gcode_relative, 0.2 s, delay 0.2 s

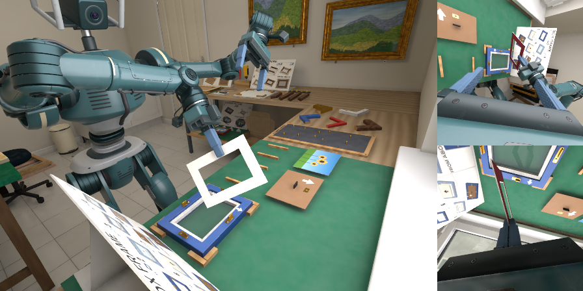R 509 31 235, 58 -12 -80, -30 89 -34, 0. L 471 250 385, 20 -67 -71, -13 -74 66, 110. Base. Camera 853 -367 496, -60 68 -42, 78 62 -9

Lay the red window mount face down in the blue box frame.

T1 G91 G1 X-21.4 Y-4.7 Z-23.0 A-8.8 B-1.2 C12.2 S0.4
T2 G91 G1 X-0.3 Y0.3 Z0.5 A-0.5 B-0.2 C-0.4 S110.0
